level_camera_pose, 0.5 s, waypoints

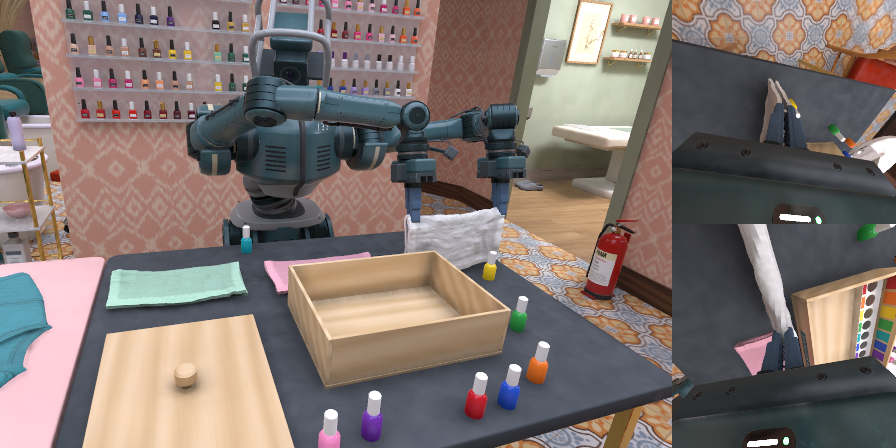R 184 317 888, 9 96 -25, 32 -27 -91, 4. L 397 316 967, 9 97 -24, 33 -25 -91, 4. Base. Camera 457, 2 36 93, 100 -6 0
R546579472509596475532473409004 L599579492509597476533475409004 B500500500

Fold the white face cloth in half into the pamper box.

R545586475510596474532472409001 L599586495509596475532474409001
